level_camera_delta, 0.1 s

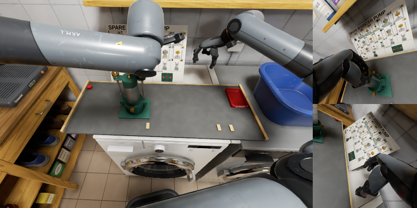R 228 381 559, 1 100 0, -74 1 68, 67, tips 16 5 124, 27 88 125, 6 89 125, -13 41 67. L -54 308 390, 0 100 0, 45 0 -89, 19, tips 16 -27 123, 25 -64 124, 6 -63 124, -13 -40 62. Base. Head -12 52. Camera 546, 0 78 62, 100 0 0

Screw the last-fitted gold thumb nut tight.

R500500500500500500501t500499500i500500500m500500500r500500500 L500500499499545499485t502485496i499507498m500506497r500500497 B500500500
